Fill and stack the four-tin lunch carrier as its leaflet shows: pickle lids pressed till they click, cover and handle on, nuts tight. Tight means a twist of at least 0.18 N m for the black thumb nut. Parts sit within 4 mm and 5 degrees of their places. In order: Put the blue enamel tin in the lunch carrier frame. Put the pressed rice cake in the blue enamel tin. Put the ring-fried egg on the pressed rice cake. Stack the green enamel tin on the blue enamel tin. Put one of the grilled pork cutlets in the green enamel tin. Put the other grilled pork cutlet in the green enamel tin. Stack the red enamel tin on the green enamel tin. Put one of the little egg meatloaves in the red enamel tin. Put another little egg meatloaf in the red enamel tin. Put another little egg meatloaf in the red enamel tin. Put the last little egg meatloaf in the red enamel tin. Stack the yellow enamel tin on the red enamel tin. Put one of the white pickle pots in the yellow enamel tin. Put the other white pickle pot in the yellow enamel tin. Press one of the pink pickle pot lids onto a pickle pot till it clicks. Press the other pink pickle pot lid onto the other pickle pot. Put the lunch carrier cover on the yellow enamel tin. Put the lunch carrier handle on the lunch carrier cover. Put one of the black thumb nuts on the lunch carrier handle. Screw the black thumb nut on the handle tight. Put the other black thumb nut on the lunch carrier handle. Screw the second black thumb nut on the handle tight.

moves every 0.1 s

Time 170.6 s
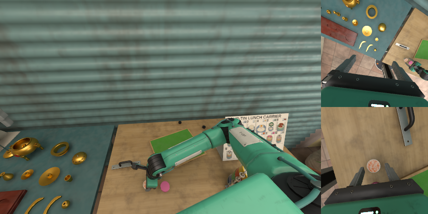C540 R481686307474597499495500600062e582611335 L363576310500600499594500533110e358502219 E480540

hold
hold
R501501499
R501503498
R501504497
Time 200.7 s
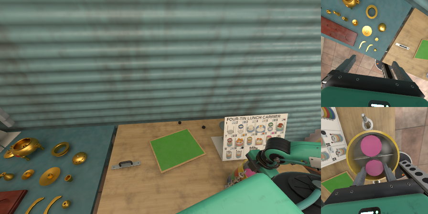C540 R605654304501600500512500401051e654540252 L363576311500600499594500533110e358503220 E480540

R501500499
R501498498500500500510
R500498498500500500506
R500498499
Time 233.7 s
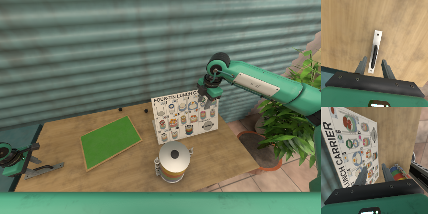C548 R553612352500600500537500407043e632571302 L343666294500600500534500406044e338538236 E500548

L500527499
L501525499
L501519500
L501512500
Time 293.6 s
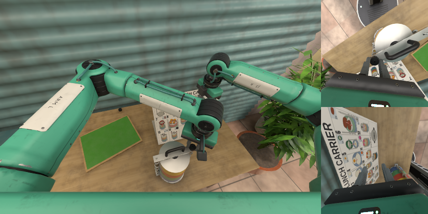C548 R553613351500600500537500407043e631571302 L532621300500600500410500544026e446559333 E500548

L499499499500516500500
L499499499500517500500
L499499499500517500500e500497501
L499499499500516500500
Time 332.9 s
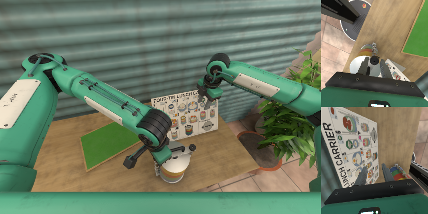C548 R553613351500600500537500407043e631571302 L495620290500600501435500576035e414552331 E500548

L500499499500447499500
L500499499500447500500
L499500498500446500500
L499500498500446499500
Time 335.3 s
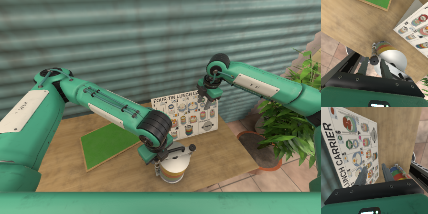C548 R553613351500600500537500407043e631571302 L495622290500600500575500566035e413565330 E500548

L498501499500497500500
L499499499
L500499499500500500479
hold
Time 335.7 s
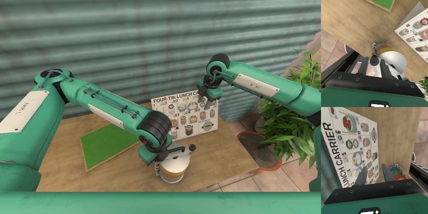C548 R553613351500600500537500407043e631571302 L495622290500600500573500568029e413565330 E500548

hold
hold
L499499499501504500500
L499499499501523500500
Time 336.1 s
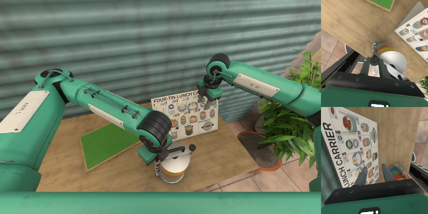C548 R553613351500600500537500407043e631571302 L495622290500600500575500567026e413565330 E500548

L499499499500543500500
L499499499500551500500
L499499499500552500500
L499499499500552501500
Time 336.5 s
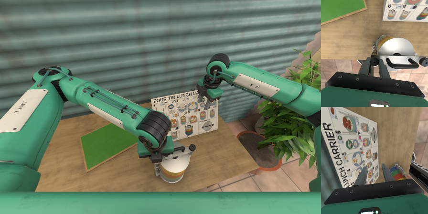C548 R553613351500600500537500407043e631571302 L495622290500600500600500501026e413563330 E500548

L500499499500553501500
L500499499500553501500e500491501
L500499499500553501500
L500499499501553501500
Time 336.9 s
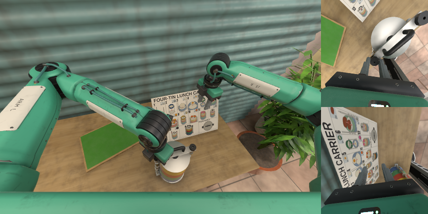C548 R553613351500600500537500407043e631571302 L495621290500600500569500428026e413559331 E500548

L500499499501552501500
L500499499501553500500
L500499499501553500500
L500499499501553501500e499492501
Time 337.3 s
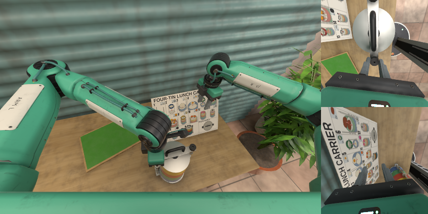C548 R553612351500600500537500407043e631571302 L495621290500600500496500400026e413557331 E500548

L500499499501553501500
L500499499500552501500
L500499499500553500500
L500499499500552500500e500494499
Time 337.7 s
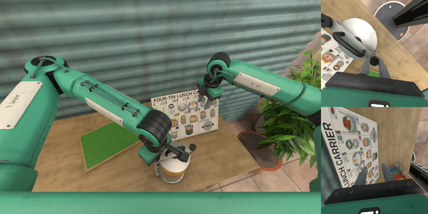C548 R553612351500600500537500407043e631571302 L495621290500600500425500434026e414554331 E500548

L500499499500553500500
L500499498500552501500
L499499498500553501500
L499499498500553501500
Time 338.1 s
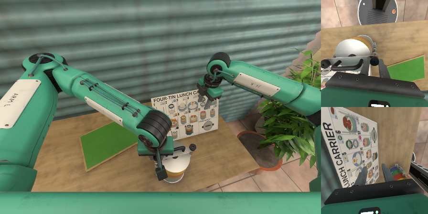C548 R553612351500600500537500407043e631571302 L495621290500600500400500509026e414552331 E500548

L499499498500552501500
L499499499500553501500e499493500
L499499499500552501500
L499499499500552501500
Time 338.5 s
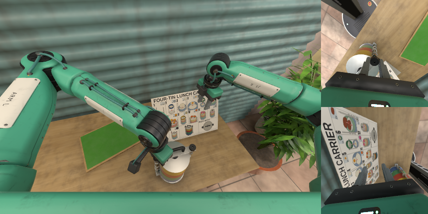C548 R553613351500600500537500407043e631571302 L495622290500600500437500578026e414551331 E500548

L499499499501553501500
L499499499501552501500
L499499499500548501500
L499499499500530500500
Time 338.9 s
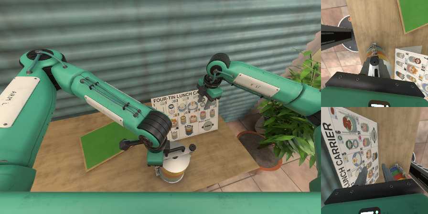C548 R553613351500600500537500407043e631571302 L495622290500600500511500599026e415549331 E500548

hold
hold
L499499499500500500500
L499499499501500500510
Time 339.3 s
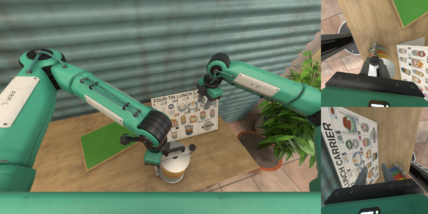C548 R553613351500600500537500407043e631571302 L495622290500600500520500598026e415549331 E500548

L499498499500500500509
L499497499500499500500
L499495499501492500500
L499494499500482499500
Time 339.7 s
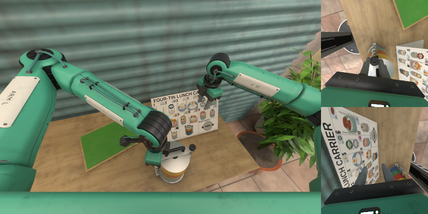C548 R553613351500600500537500407043e631571302 L495621290500600500511500599033e415549330 E500548

L499494499500467499500e495496499
L498498498500453500500
L499500498500448500500
L500500499501446499500
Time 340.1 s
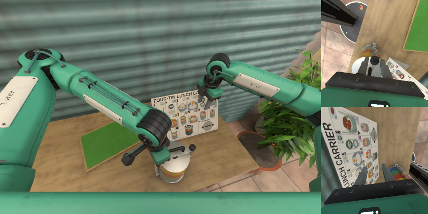C548 R553613351500600500537500407043e631571302 L495620290500600500444500583035e414549331 E500548

L500499500501447499500
L499499499500446500500
L499500498500447500500e497501501
L499500498500447499500
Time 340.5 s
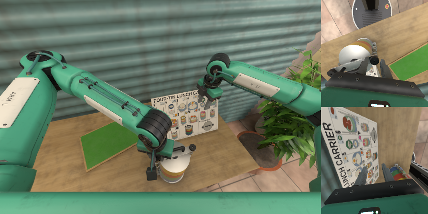C548 R553613351500600500537500407043e631571302 L495620290500600500401500515035e414550331 E500548

L499499499500447499500
L499499499500446500500
L499500499500447500500
L499500499500447499500e498503499
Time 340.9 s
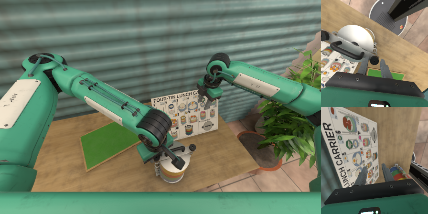C548 R553613351500600500537500407043e631571302 L495620290500600500422500437035e414552331 E500548

L499499499500446499500
L499499499500447499500
L500499498500447500500
L499499499500447500500e499503500
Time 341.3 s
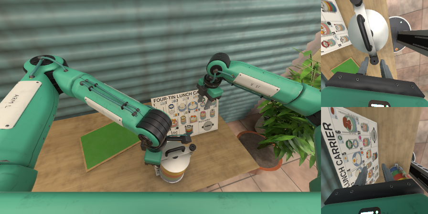C548 R553613351500600500537500407043e631571302 L495620290500600500493500400035e414554331 E500548

L499500499500446499500
L499500499500447499500
L499499499500447499500e499503499
L499499499500446499500
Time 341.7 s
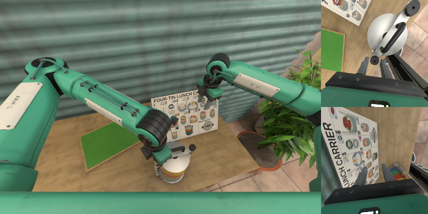C548 R553613351500600500537500407043e631571302 L495621290500600501568500427035e413556331 E500548

L500500498500447499500
L500500498500446500500
L499499499500446500500e498502500
L499499499500446499500
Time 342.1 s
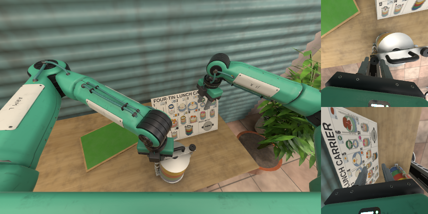C548 R553613351500600500537500407043e631571302 L495621290500600500600500501035e413557331 E500548

L499499499500447499500
L499500499500449499500
L499503499500461499500
L499504499500475500500
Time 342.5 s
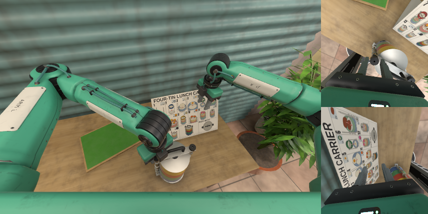C548 R553613351500600500537500407043e631571302 L495621290500600500578500563035e413560331 E500548

L499503499500488500500
hold
hold
L499499499500501500479
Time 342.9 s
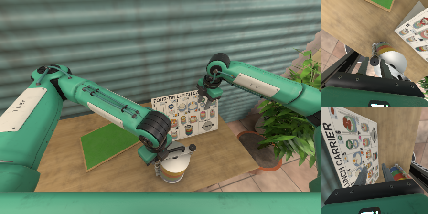C548 R553613351500600500537500407043e631571302 L495622290500600500574500568034e413562331 E500548

hold
hold
hold
L499499499501504500500
L499499499501522500500e499495500
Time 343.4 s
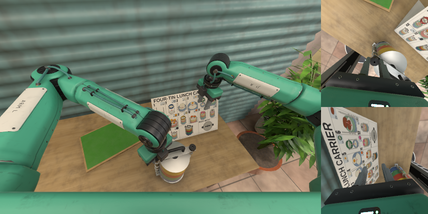C548 R553613351500600500537500407043e631571302 L495622290500600500576500566026e413561331 E500548

L499499499500542500500
L499499499500551501500
L499499499500552501500
L499499499500552501500e499493500
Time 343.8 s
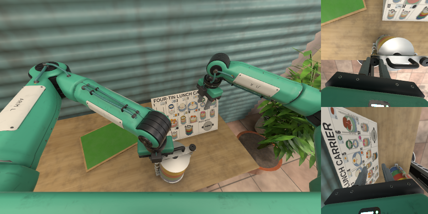C548 R553613351500600500537500407043e631571302 L495622290500600500600500500026e413559331 E500548

L499499499500553501500
L499499499501552501500
L499499499501553501500
L499499499501553501500
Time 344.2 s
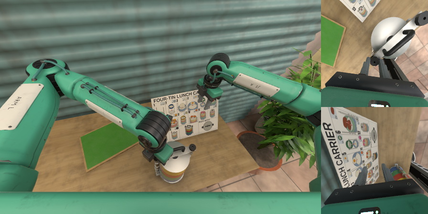C548 R553613351500600500537500407043e631571302 L495622290500600500569500428026e413557331 E500548

L499499499501553501500e501492500
L499499499501552501500
L500499499501553501500
L500499499500553501500
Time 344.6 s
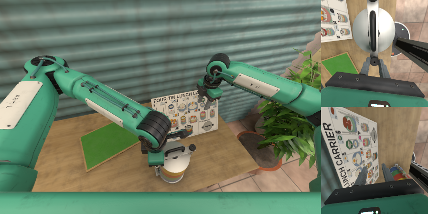C548 R553613351500600500537500407043e631571302 L495622290500600500496500400026e414554331 E500548

L500499499500553500500
L500499499500552500500
L499499499500553500500
L499499498500553500500e499492499
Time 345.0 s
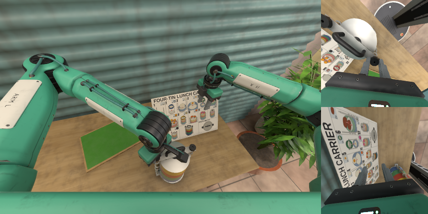C548 R553613351500600500537500407043e631571302 L495622290500600500424500435026e414553331 E500548

L499499498501552501500
L499499498500553501500
L499499498500550501500
L499499498500538500500
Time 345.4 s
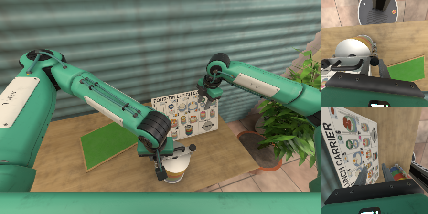C548 R553613351500600500537500407043e631571302 L495622290500600500400500507026e414550330 E500548

L499499499500494500500
hold
hold
hold
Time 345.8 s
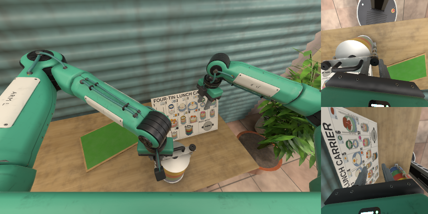C548 R553613351500600500537500407043e631571302 L495622290500600500400500502026e414550331 E500548

hold
L499499499500506500500
L499499499500513500500
L499499499500516500500
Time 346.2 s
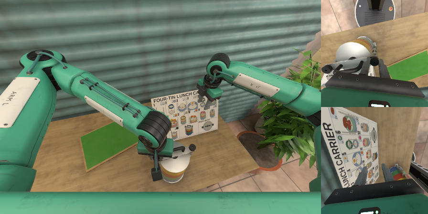C548 R553613351500600500537500407043e631571302 L495622290500600500401500514026e414550331 E500548

L499499499500517500500
L499499499500517500500
L499499499500515500500
L499499499500509500500
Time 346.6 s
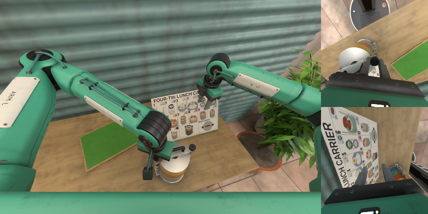C548 R553613351500600500537500407043e631571302 L495622290500600500407500536026e414550331 E500548

L499499499500504500500
hold
hold
L499499499500501500510
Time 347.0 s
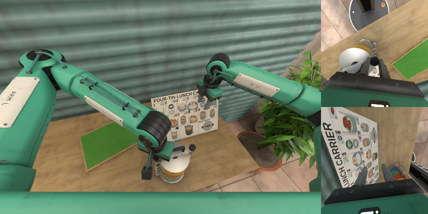C548 R553613351500600500537500407043e631571302 L495622290500600500407500537030e414550331 E500548

L499499499500501500509
hold
hold
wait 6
L499494498
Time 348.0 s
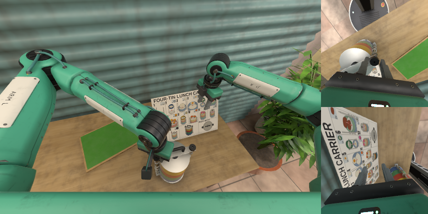C548 R553613351500600500537500407043e631571302 L495622290500600500407500538035e414550331 E500548

L498487499
L492479501
L483475503e474482491
L468478508e457483483
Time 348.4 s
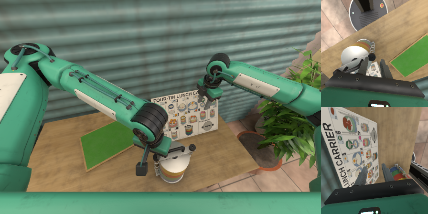C548 R553613351500600500537500407043e631571302 L491614291500600500407500538035e408544328 E500548

L455483512
L448486514
L447489514500499500540
L447490514500500500540
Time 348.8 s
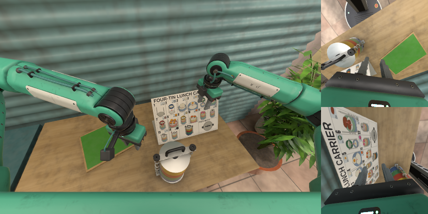C548 R553613351500600500537500407043e632571302 L471608297501600500407501537041e380542315 E500548

L448491514500500501539
L452492514e450504452
L460493511e463502458
L472494508
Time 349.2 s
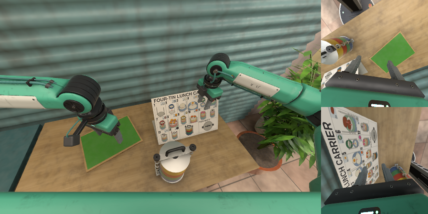C548 R553613351500600500537500407043e632571302 L450604304501600500407501537080e358544294 E500548

L484496505
L493498502
hold
L500499499
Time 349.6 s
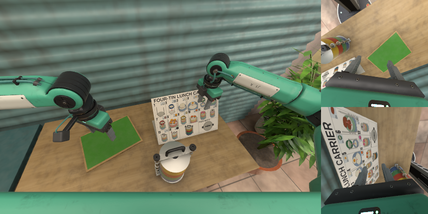C548 R553613351500600500537500407043e632571302 L445603305500600500407500537080e354544289 E500548

hold
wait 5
L501499499
L502499499
hold
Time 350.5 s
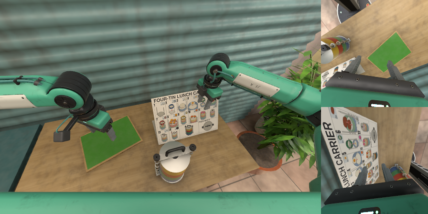C548 R553613351500600500537500407043e632571302 L446603305500600500407500537080e355544290 E500548

hold
hold
hold
hold
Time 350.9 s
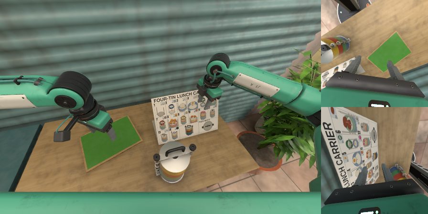C548 R553613351500600500537500407043e632571302 L446603305500600500407500537080e355544290 E500548

hold
hold
hold
